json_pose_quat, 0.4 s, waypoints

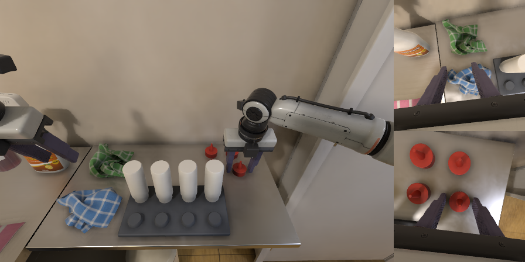R 553 -138 927, 17 0 -98, -1 -100 0, 60. L 453 318 1080, 42 0 -91, 0 -100 0, 55. Base. Head 0 37. Camera 157 0 1378, 80 0 -60, 0 -100 0
{"right": {"position": [0.553, -0.138, 0.927], "rotation": [0.000, 0.996, -0.003, 0.087], "gripper": 0.060}, "left": {"position": [0.453, 0.318, 1.080], "rotation": [0.001, 0.976, -0.002, 0.216], "gripper": 0.055}, "base": [0.000, 0.000, 0.000], "head": [0.001, 0.648]}

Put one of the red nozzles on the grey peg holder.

{"right": {"position": [0.553, -0.138, 0.926], "rotation": [-0.004, 0.996, -0.005, 0.085], "gripper": 0.051}, "base": [-0.001, 0.000, 0.000]}
